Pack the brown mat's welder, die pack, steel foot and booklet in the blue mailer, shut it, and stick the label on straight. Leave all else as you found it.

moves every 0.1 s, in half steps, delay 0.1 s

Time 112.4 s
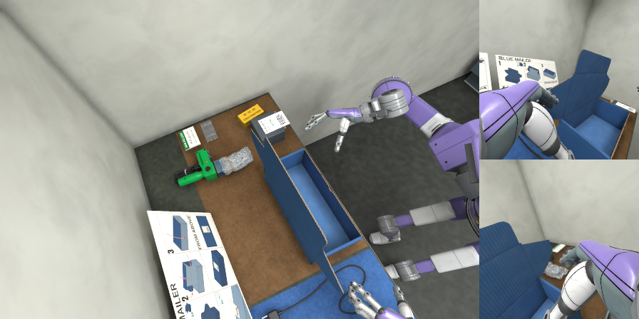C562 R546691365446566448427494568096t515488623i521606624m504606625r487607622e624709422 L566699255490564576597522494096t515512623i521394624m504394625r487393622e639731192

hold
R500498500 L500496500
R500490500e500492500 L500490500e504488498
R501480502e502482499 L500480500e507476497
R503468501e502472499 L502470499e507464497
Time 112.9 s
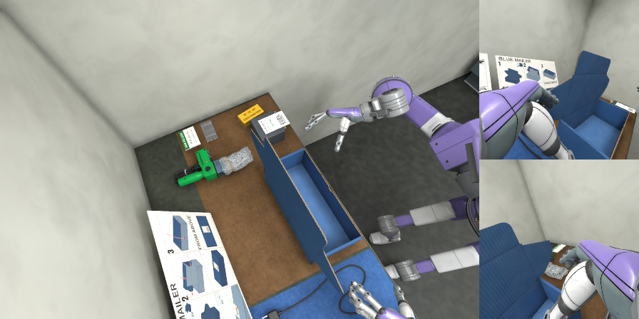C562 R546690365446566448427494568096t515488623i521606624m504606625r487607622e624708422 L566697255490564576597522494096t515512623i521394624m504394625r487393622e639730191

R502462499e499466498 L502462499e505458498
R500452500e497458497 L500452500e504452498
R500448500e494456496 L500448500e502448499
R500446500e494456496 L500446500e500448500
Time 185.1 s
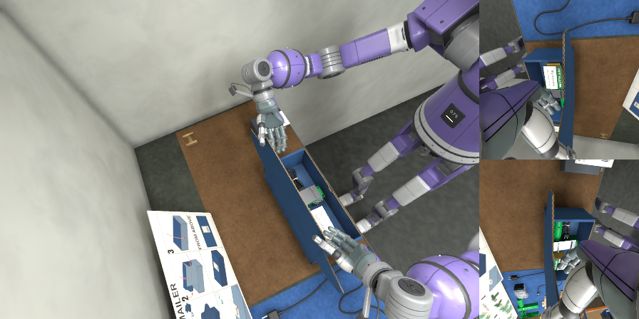C562 R503676351498517402540591515073t515503624i521592626m504591625r488591622e557668425 L533676283427517566461410481070t515496625i521411626m504410625r488410622e624666270

R507502501492488530500i500498500 L503502503485512529500
R504504500491488533500t499497500 L503502503485510529500
R506504499491488533500t499498500 L503504503485510529500
R509504500491488533500 L504506505483510532500
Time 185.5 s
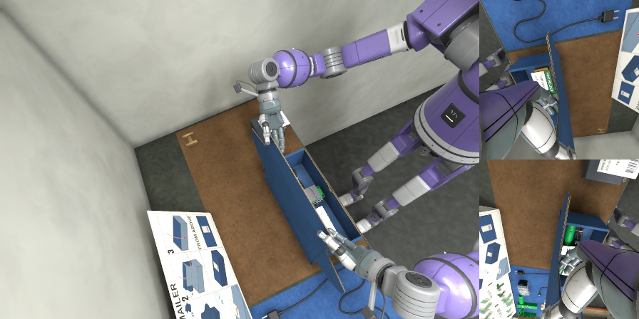C562 R504676351503511401517598511071t516504624i521590626m504590625r488591622e560672428 L534676284430511570479402495071t516496625i520410626m504410625r488410622e629670269

R509506500489490534500t498499500 L505506506483510532500i501500500
R511508500488492536500t497500500 L508508507482510534500
R513510499488492536500t496501500 L509510509482508534500t497499500i503499500
R514512498489492538500t495502500 L507512510481508535500
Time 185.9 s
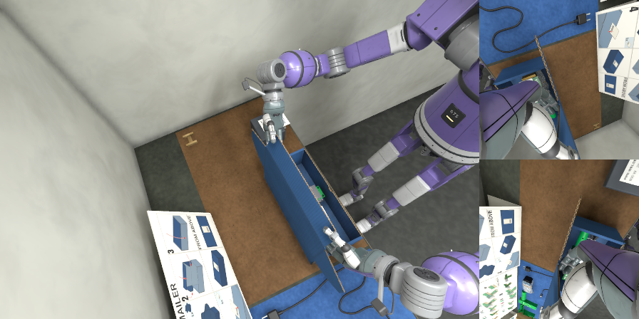C562 R506677352508505400493600504073t518502624i520590625m504590625r488591622e564677433 L536677285433505574501400507072t518497625i519411625m504410625r488410622e635675269

R514514498489494540500i502500500 L507514510479508536500t496498499
R512516497491496539500t494503500 L505516511478506534500t496497499i503497500
R513518499494496540500i502501500 L505518511477502532500t495498500i503497500
R513522499497498537500t495503500 L507520510478502530500t495498500i503496500
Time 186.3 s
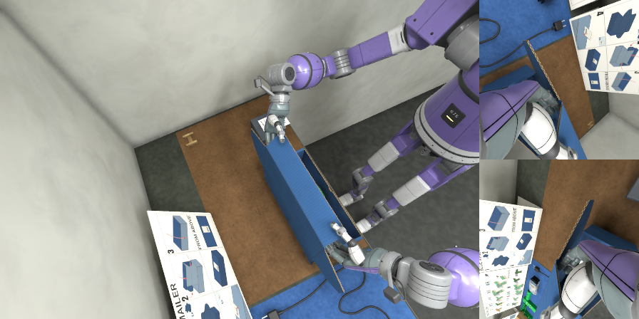C562 R509679352512500401466594496072t516502624i521588625m504590625r488591622e571683437 L538679286437501577525406522070t516496624i520413626m504410625r488410622e643681271

R510528498496500530500t495504500 L506526508481500526500i503495500
R505542498497500519500i501503500 L502540505488498517500i502494499
R504556498499502507500t497504500 L500556504t498498500i502494499
R503564497499504498500i500501500 L499564503502496499500i501495499
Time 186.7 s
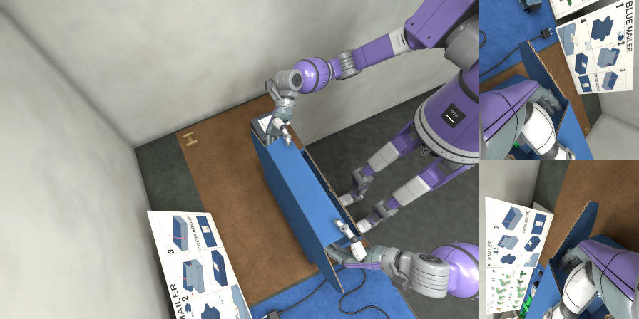C562 R511685353513501401450586494073t512502624i522590626m504590625r488591622e578688440 L539685288437501577538413532072t513497624i523410625m504410625r488410622e650686274

R501562497500506496500t500505500i499500500 L499562503503496497500i500498500
R501558497502504495500i499499500 L501556502503496497500t500496501i498502501
R502548499502504495500t501506501 L501548502503496497500
R502530499 L499530503t500495501i498503500
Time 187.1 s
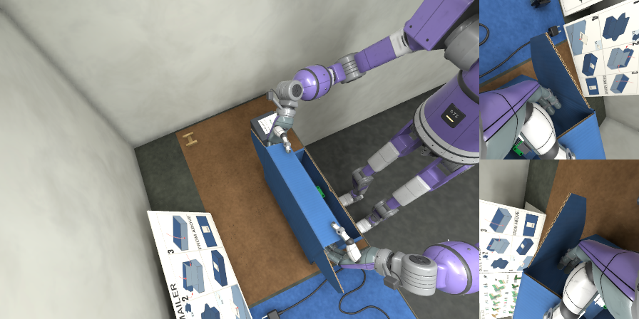C562 R512696352511500401452588495073t513502624i521590626m504590625r488591622e582691439 L539696288435500576536412531074t514499624i522408625m504410625r488410622e652689277

R499514498t501506501 L498512501t500494500
L498504501t500494500
Lt500494500
Rt501505500
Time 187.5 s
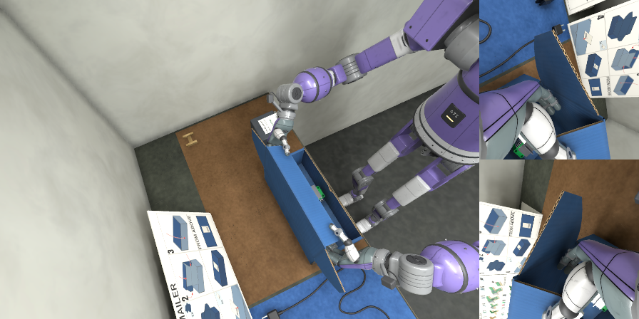C562 R512699352510500400453588496071t514504625i521590626m504590625r488591622e583692439 L539699288434500575536412531071t515497624i521410625m504410625r488410622e652690278

R503492501502500495500t501498500i500506500m500506500r500506500 L502492499502500495500t500500501i500495500m500495500r500495500
R508474507505502482500t500494500i500509500m500508500r500508500 L510474498508500483500t500505501i500491500m500491500r500491500
R503450516509502472500t500492500i500507500 L515452489513498470500t500507500
R489432529515502465500t500494500 L515432471514496463500t500504500
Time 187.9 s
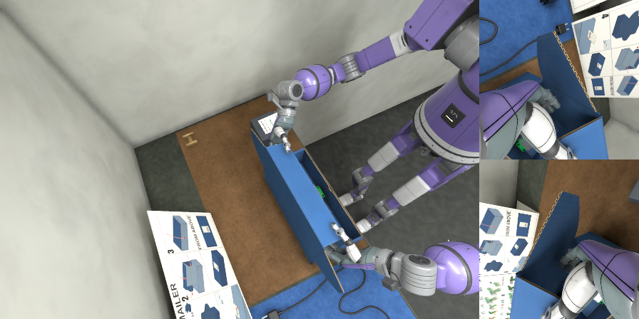C562 R513696353509502400460592498083t515499625i521597626m504596625r488597622e582691440 L541695288434502575529408528083t515502625i521403625m504404625r487403622e652689277

R478420543517504468500 L516420453509494465500t500502500
R471414561516508482500 L522414437501492478500t500501500
R467422572514510496500t500501500 L526424427494490487500
R458436576512514501500t500501500 L523436415492488493500
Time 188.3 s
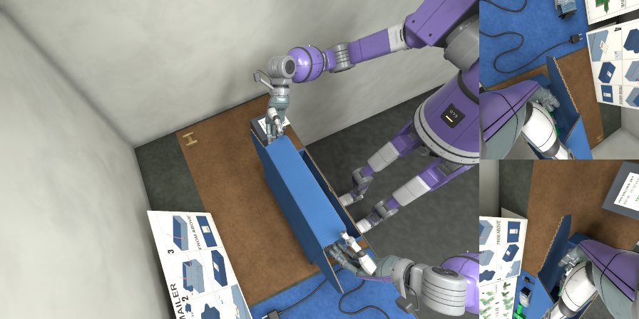C562 R508680364505512401477597510089t515495625i521598626m504598625r488598622e572681443 L545680278431513572508403524088t515505625i521402625m504402625r488401622e648679268

R442462570508516499500 L511462407495484494500
R421486564505518496500 L492486399500480496500
R407506551500520496500 L470506399503478497500
R402520526497522499500 L449518411503478501500
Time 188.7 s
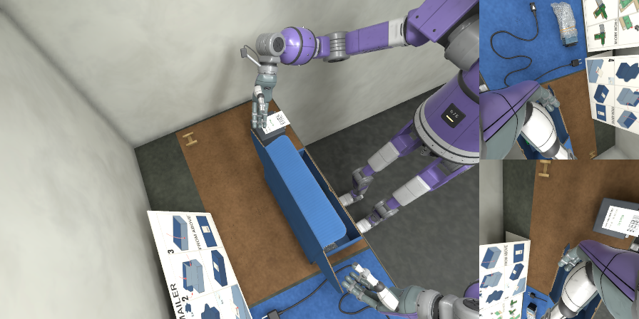C562 R494673378494517402480596518088t515496625i521598626m504598625r488598622e567672447 L546674258424517563501404527088t515505625i521402625m504402625r487401622e647670262

R413532506496522500500 L444530433504480505500
R443548495494520501500 L457548462502480505500
R476558491495518502500 L477558488502482505500
R499558492495514502500 L494558505502486505500e519532513
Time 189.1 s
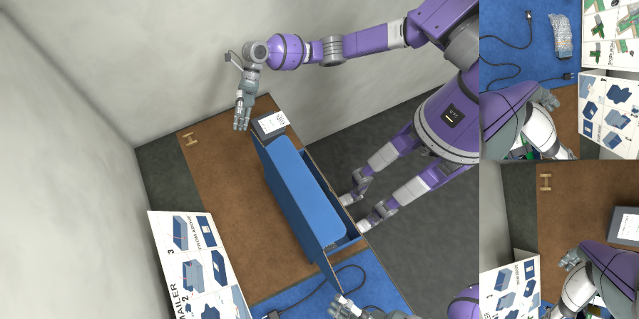C562 R478681379480513403483597516088t515496625i521598626m504598625r488598622e562670440 L536681245416514552499403525088t515505625i521402625m504402625r488401622e639669263

R506544493496510502500 L500544509502490504500
R505524496 L501524506
hold
hold
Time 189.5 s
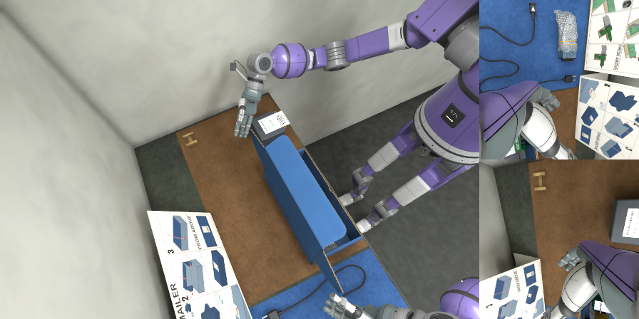C562 R479688378475511404483597515088t515496625i521598626m504598625r488598622e566676440 L535688246413511547500403523088t515505625i521402625m504402625r488401622e642674265

hold
R519502503500506504500 L516502510496494502500
R536502506501514508500 L531502521494488505500
R549502506504518514500 L542502529490484507500
R552498507505518515500e555526545 L541500532486482508500
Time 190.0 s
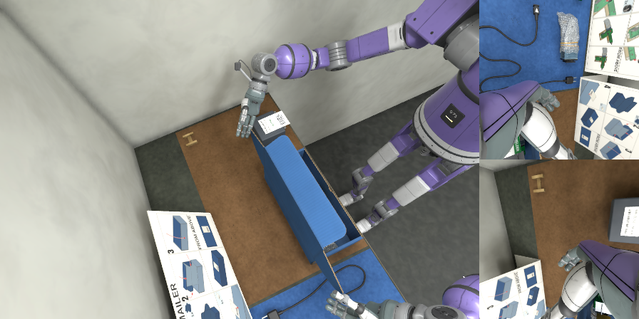C562 R482688379470511405481597517088t515496625i521598626m504598625r488598622e570679443 L538688248411511543500403526088t515505625i521402625m504402625r488401622e648676266

R548500505505518515500e554522542 L536500532484482509500
R549500502506520517500r499500500 L537500534484480509500
R554500498506520519500 L537498538484478507500r499501500
R558496493507522516500r498499500 L534496546483478506500
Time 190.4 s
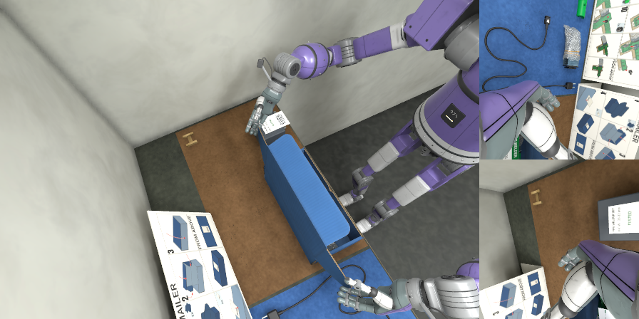C562 R491688381456510411472593524088t515496625i521598626m504598625r489600621e581684452 L546688254405510529502407537088t515505625i521402625m504402625r489400621e662681268

R561492485506522513500e548538489 L531492554486480504500e522544545
R563488480502518505500r497497501e545548464 L531488559493482503500r498504501e505558564
R553484476496508491500r498496501e526540451 L522484554507492497500e485548555
R540484473492498477500e498524451 L511482548522502490500r498504501e465528535
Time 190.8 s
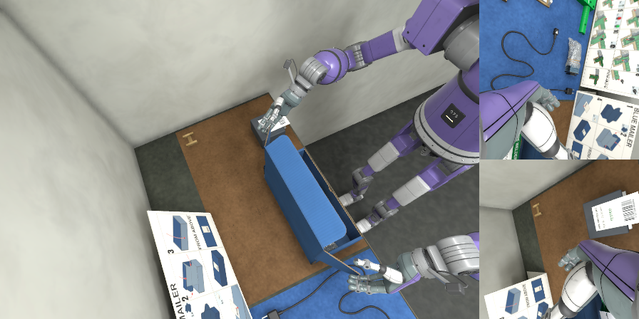C562 R503686379443509419467588533088t515496625i521598626m504598625r487601621e592692451 L553687264402510514498411546088t515505625i521402625m504402625r488399621e667690276

R515488471495488469500r499496501e466500463 L491488533528510483500r499504501e445508514
R498496470498482466500 L477496521525516478500e434492495
R485498472500482467500r500497501 L468498512524518476500
R483502472502482466500r500498500 L468502508522518475500
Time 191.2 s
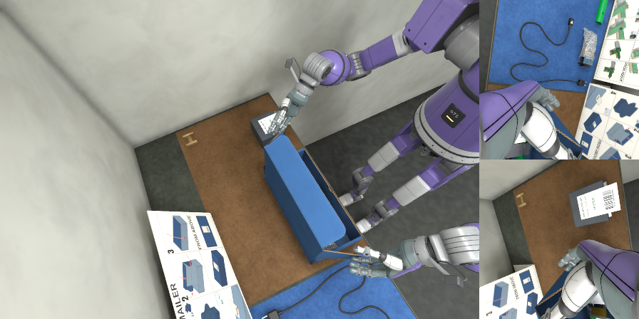C562 R508684374450517415483594529088t515496625i521598626m504598625r486598622e587693443 L553684271404517521490406532088t515505625i521402625m504402625r487402622e658692280

R483502472502482466500 L469502505522518475500
R483502472503482468500r500499500 L468502506522518475500
R481504473504484470500r500499500e442460473 L468504508520516476500r500501500e440458479
R482506475508484468500e444456473 L468506508519516474500e441456481
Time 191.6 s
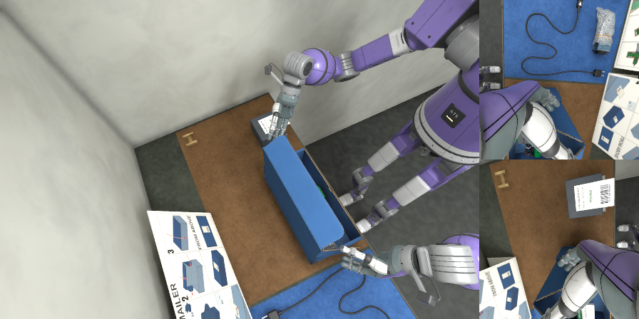C562 R506685368466529410502595530088t515496625i521598626m504598625r487598622e575686436 L547685273412529537476405519088t515505625i521402625m504402625r487402622e644686275

R483508477508486468500r500499500e449456464 L471510504518514472500
R483510477508486468500r500500501 L471510504515514471500r499500500
R482512475508486468500 L471512504515516471500
R485516476508484470500e457452458 L473514503516516473500r500500501
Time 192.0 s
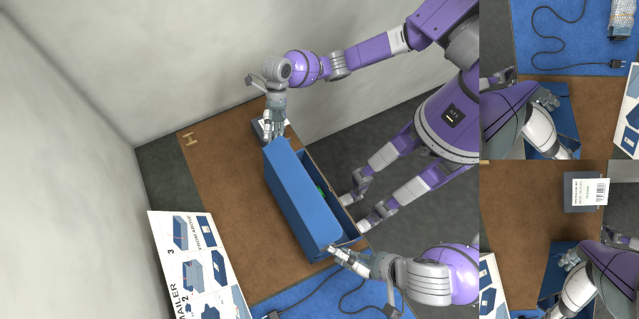C562 R503687363484540410520591537088t515496625i521598626m504598625r488598622e564677429 L541687275423540550460409511088t515505625i521402625m504402625r487402622e632677273

R491520480504484479500r499500500e469460475 L481520506514516483500e457464502
R496524486497482484500e481472482 L486526508514518492500e474472496
R500528491494482487500 L492528506514516496500r500501500e482478499
R503528492493482490500r500499499 L494528507513516499500
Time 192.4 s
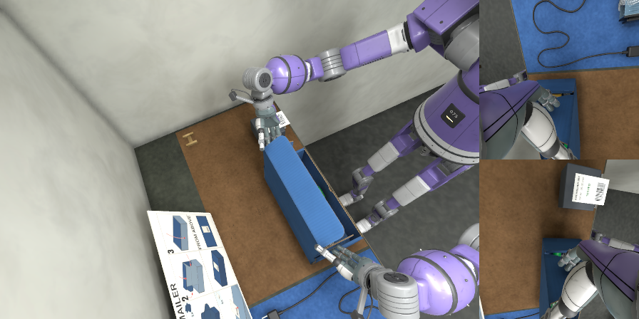C562 R501691359503543410530585542088t515496625i521598626m504598625r487599622e557669422 L537691276437543565448415507088t515505625i521402625m504402625r487401622e622669273

R506522495489484500500 L501522508508516507500r500500499
R514516502484486509500 L513516509503516516500
R521512508482486515500 L520512511501516522500
R523508507483484516500 L522508510502514523500
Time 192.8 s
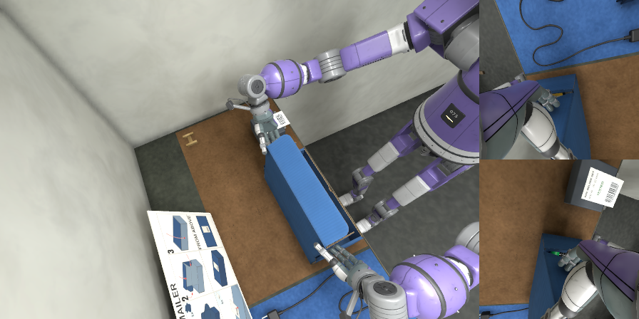C562 R503696358515537408527588540088t515495625i521598626m504598625r487598621e557669421 L538696278444537574453412508088t515505625i521402625m504401625r487402621e621669273

R520510506482486519500r500501501 L519510509501514526500
R521512508483486521500m500500501 L522512510497514528500
R524514509483486525500 L523514512494514531500
R524514509483488530500m500501501 L523514512491512533500
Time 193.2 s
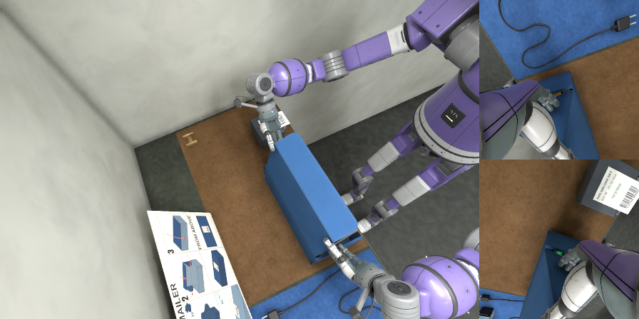C562 R508697360521528406510595531088t516495624i521598626m504598625r487599622e562676428 L542697280446528580471405513089t515505625i521402625m504401625r487402621e630675273

R522516510484488533500t499501500 L522514510487512534500t499499500
R522516510486488537500t498501500 L521516508483512536500m500501500
R519516509488490541500 L519516507480510538500
R517516508489492540500 L518514505477508537500
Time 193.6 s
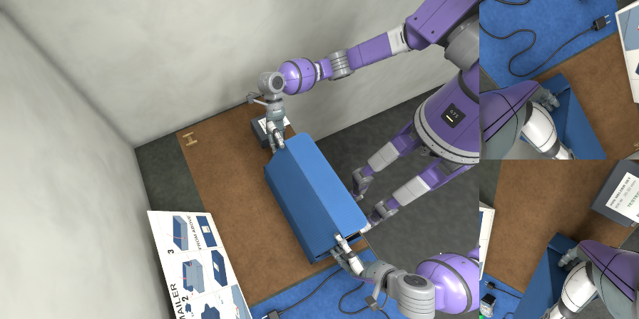C562 R513700362524523406485597520090t516494624i521598626m504599626r487599622e570682436 L547700282448523582496403524089t516505624i521402625m504401625r487402621e641682273

R514512507490494537500t497502500m501499500 L515512504481506531500t498498500
R511508504493496527500m501498500 L511510504487504524500
R505506502496498515500 L505506502493502514500
Lm500501501
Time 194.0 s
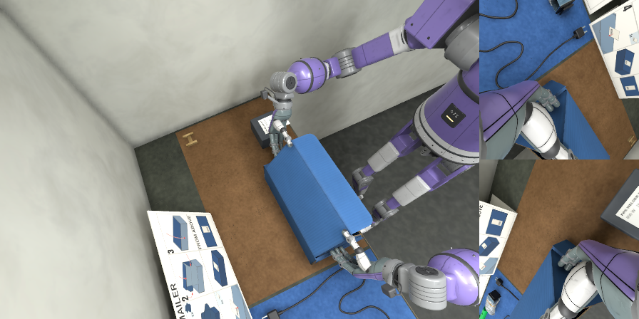C562 R515702363523523405461591513089t516495624i521598626m504599626r487599622e579687442 L550703283447523581517409537088t516505624i521402625m504402625r487402621e651687275

Lt497499500
Rt497502500 L500500500500500500500m501500500
R500500500499498503500 L500500500498502501500
R499500498498494510500 L498500501493506508500
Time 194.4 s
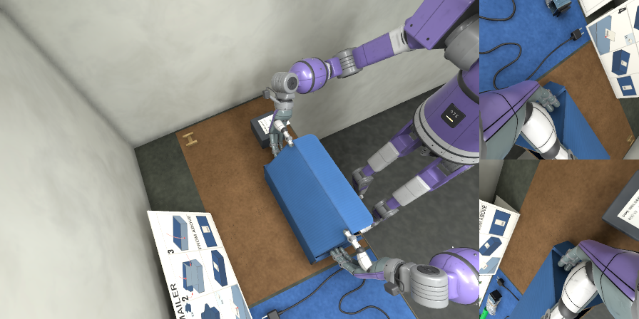C562 R515703364522523405459590512088t515495624i521598626m504598626r487599622e579688442 L550703283447523581519410539088t515505624i521402625m504402626r487402621e652687275

R498500496497486519500 L496500502487514515500
R498500496498480529500 L495500502481520522500m499500500
R498498495499476536500 L494498501477526526500
R498500495498472538500 L494498501474528529500
